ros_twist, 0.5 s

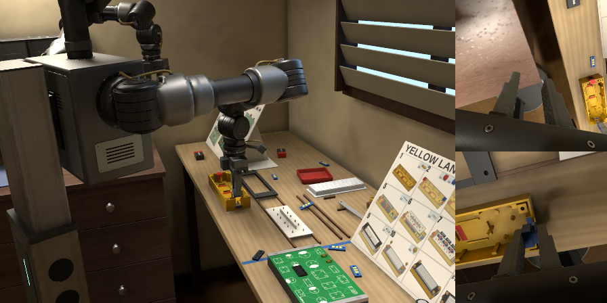R 443 -98 835, 0 1 -100, -37 -93 -1, 17. L 451 380 1086, 0 0 -100, 58 -82 1, 29. Base. Camera -365 -1154 1415, 56 76 -32, 79 -61 -6

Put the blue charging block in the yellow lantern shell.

right_twist: {linear: {x: 0.001, y: 0.000, z: -0.009}, angular: {x: 0.00, y: 0.00, z: 0.00}}
right_gripper: {position: 0.000}
left_twist: {linear: {x: 0.000, y: 0.000, z: 0.000}, angular: {x: 0.00, y: 0.00, z: 0.00}}
left_gripper: {position: 0.029}
cmd_vel: {linear: {x: 0.000, y: 0.000}, angular: {z: 0.000}}
